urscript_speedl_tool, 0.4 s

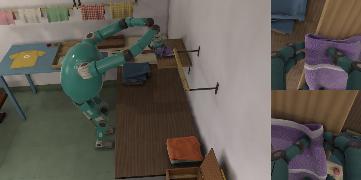R 163 1027 1575, 21 98 6, -92 22 -32, 26, tips 0 -22 146, 12 21 147, -12 21 147. L 120 1029 1699, 19 98 5, 93 -20 31, 43, tips 0 32 145, 12 -28 147, -12 -28 147. Base. Camera 2170, -3 67 74, 100 5 0

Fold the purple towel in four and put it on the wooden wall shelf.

speedl(in_tool([0.000, -0.016, 0.003, 0.00, 0.00, 0.00]), a=5) # right
rq_move(242) # right
set_thumb([0.000, -0.003, -0.001]) # right
set_index([0.000, -0.012, -0.001]) # right
set_middle([0.000, -0.015, 0.000]) # right
speedl(in_tool([0.001, 0.014, 0.003, 0.00, 0.00, 0.00]), a=5) # left
rq_move(195) # left
set_thumb([0.000, -0.011, 0.000]) # left
set_index([0.000, 0.015, 0.000]) # left
set_middle([0.000, 0.014, 0.000]) # left
set_base([0.000, 0.000, 0.000])
